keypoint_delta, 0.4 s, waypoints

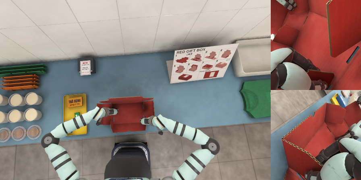R 66 1127 27, 8 98 16, -100 9 -2, 0, tips 13 33 104, 17 44 105, 3 44 104. L -165 1161 99, -9 96 25, -100 -8 -4, 0, tips 13 -33 105, 17 -44 105, 3 -42 105. Base. Camera 1990, 0 98 21, 100 0 0

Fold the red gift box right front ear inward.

R491517549500502465500502463t501509497i499493498m501496499 L498504498500499505500499505t500489496i500505498m501504498 B500500500
